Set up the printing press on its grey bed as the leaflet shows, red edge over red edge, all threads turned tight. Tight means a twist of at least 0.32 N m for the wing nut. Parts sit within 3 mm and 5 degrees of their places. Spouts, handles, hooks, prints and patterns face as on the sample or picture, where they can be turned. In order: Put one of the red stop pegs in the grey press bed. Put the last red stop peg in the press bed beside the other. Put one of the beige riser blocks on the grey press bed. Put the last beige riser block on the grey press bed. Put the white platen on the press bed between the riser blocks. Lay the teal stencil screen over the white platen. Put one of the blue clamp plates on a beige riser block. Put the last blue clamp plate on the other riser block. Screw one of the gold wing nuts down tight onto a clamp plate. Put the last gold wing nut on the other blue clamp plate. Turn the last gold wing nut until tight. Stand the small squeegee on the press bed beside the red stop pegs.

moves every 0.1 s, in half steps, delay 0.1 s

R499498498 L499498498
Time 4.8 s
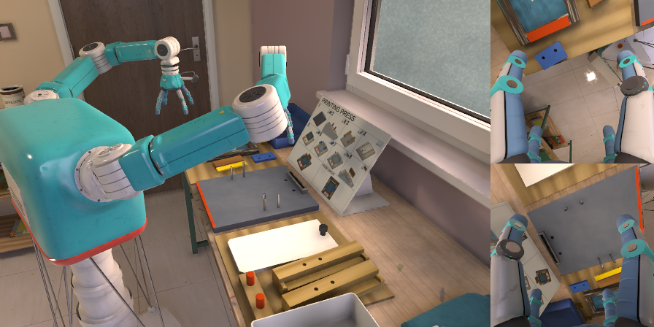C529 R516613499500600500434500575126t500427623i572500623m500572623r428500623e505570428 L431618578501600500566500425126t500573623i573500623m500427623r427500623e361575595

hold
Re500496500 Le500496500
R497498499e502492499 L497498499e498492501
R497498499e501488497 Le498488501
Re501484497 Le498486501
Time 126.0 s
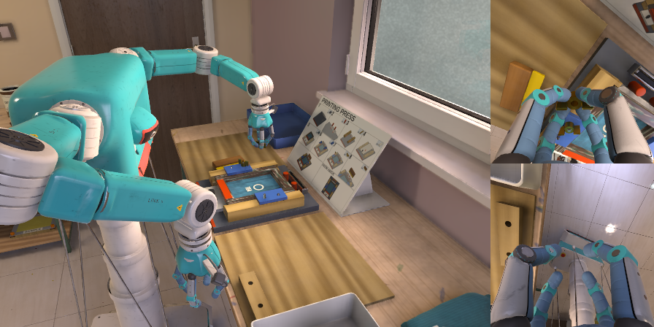C529 R472647383499600500403499524040t500473623i527500623m500527623r473500623e427554343 L509647549500600501599499513013t500515623i512500623m500488623r485500623e460582602

L499498373500478500500i487501493m499513493r515501492
L499498373500478500500i487502493m499513493r515502492
L499498373497478499500i487502493m499513493r515502492
L497498374497478499500i487502493m499513493r515502492
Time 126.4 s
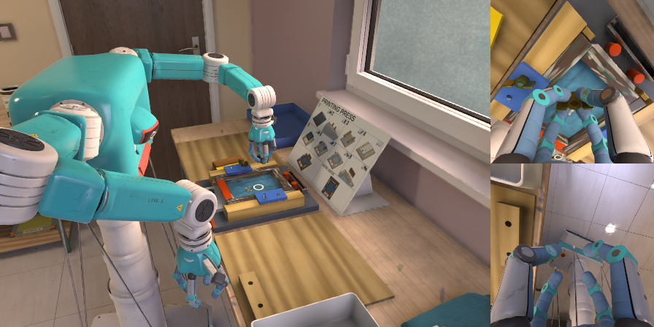C529 R472647383499600500403499524040t500473623i527500623m500527623r473500623e427553343 L510648521500600501596499529013t500515623i512500623m500488623r485500623e470585582

L497498379500478500500i487502493m499513493r515502492
L497498385500478500500i488502493m499513493r515502492
L498500404499482498500i488502493m498513493r515502492
L497502428499486498500i488502493m498513493r515502492
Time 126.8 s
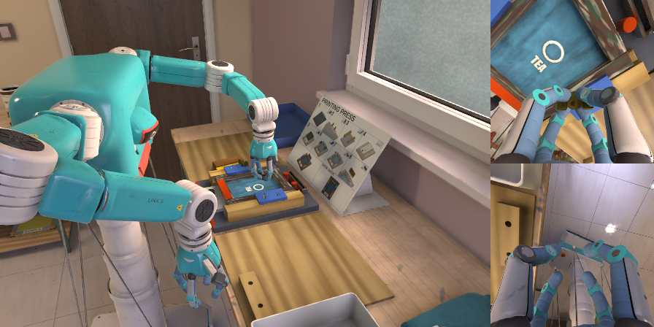C529 R472647383499600500403499524040t500473623i527500623m500527623r473500623e427553343 L509648495500600501590500545013t500515623i512500623m500488623r485500623e475586558

L499510460499490498500t500489494i488502494m498512493r515502492
L500514483i488502494m498512493r515502492
L498510494i488502494m498512494r515502492
Li488502494m498513494r515502492
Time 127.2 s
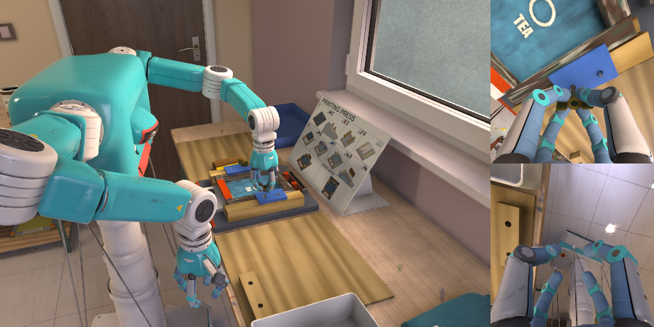C529 R472647383499600500403499524040t500473623i527500623m500527623r473500623e427553343 L509650484501600500586499551013t500515623i512500623m500488623r485500623e474588547

Li488502494m498513494r515502492
Li488502494m498513493r515502492
Li487502494m498513493r515502492
L498504501i488502494m498513493r515502492
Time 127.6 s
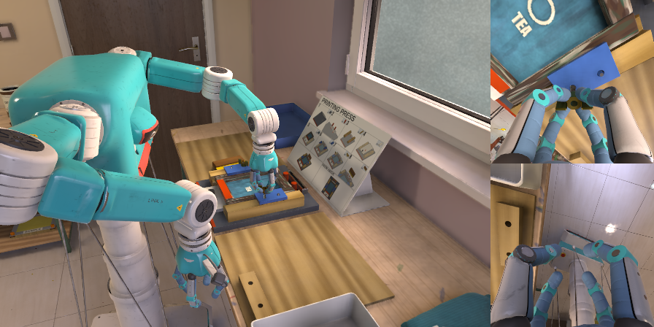C529 R472647383499600500403499524040t500473623i527500623m500527623r473500623e427553343 L509651484501600500586499551013t500515623i512500623m500488623r485500622e474588547

L498510501501500502500i488502494m498513493r515502492
L498514501i488502494m498513493r515502492
L498514501i488503493m498513493r516502491
L498512501i488503494m498513494r516502492
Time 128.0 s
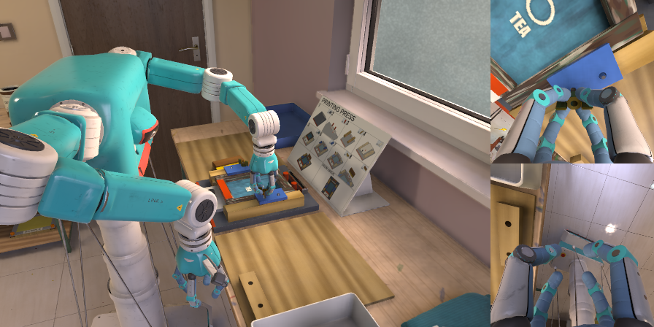C529 R472647383499600500403499524040t500473623i527500623m500527623r473500623e427553343 L509653484500600501586499551013t500515623i512500623m500488623r485500623e473589547

L498510501500504500500i488503494m498513494r515502492
L498504501500522500500i488503494m498513493r515503492
L498500501500546500500i488503494m498513493r515503492
L501502502500574500500i488503494m498513493r515503492
